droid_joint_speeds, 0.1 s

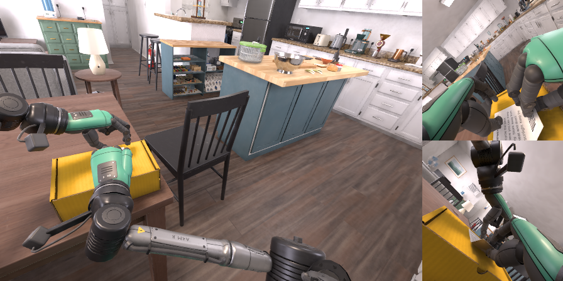R joints 52 17 -61 109 -38 -76 59, 612 -1 851, 73 -16 -66, 68 8 73, 0, tips 15 42 124, 24 52 126, 8 52 124, -10 43 56, -22 42 51. L joints 77 15 -40 61 88 -63 -53, 688 -14 860, 15 -39 -91, -26 87 -41, 30, tips 15 -25 124, 24 -69 126, 6 -70 125, -9 -40 66, -21 -39 60. Torso joints 139. Base. Head -25 20. Camera 206 -39 1192, 73 -40 -56, -41 -91 11

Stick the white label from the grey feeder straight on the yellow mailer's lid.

[0.00, 0.00, 0.00, 0.00, 0.00, 0.00, 0.00, 1.00, 0.000, 0.000, 0.000, 0.000, 0.000, 0.000, 0.000, 0.000, 0.000, 0.000, 0.000, 0.000, 0.000, 0.000, 0.000, 0.00, 0.00, 0.00, 0.00, 0.00, 0.00, 0.00, 0.69, 0.000, 0.000, 0.000, 0.000, 0.000, 0.000, 0.000, 0.000, 0.000, 0.000, 0.000, 0.000, 0.000, 0.000, 0.000, 0.000, 0.000, 0.000, 0.00, 0.00, 0.00]
